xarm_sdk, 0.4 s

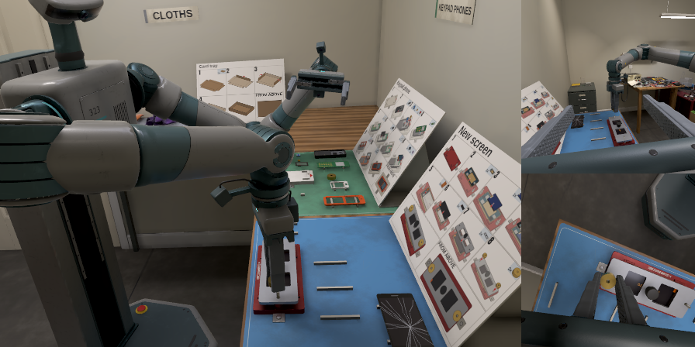R 610 -273 83, 0 -1 -100, -44 90 -1, 27. L 627 173 312, 4 -100 -7, -99 -5 12, 128. Camera 770 -853 576, -26 87 -42, 96 26 -7
right.set_servo_cartesian([610.0, -273.1, 82.6, -179.6, 0.0, -153.8])
right.set_gripper_position(179)
left.set_servo_cartesian([626.9, 173.3, 312.0, 120.5, -82.0, -27.9])
left.set_gripper_position(850)

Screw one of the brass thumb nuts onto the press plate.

right.set_servo_cartesian([608.9, -264.3, 75.3, -180.0, 0.3, -150.4])
right.set_gripper_position(114)
left.set_servo_cartesian([627.0, 173.2, 312.1, 120.6, -82.0, -28.0])
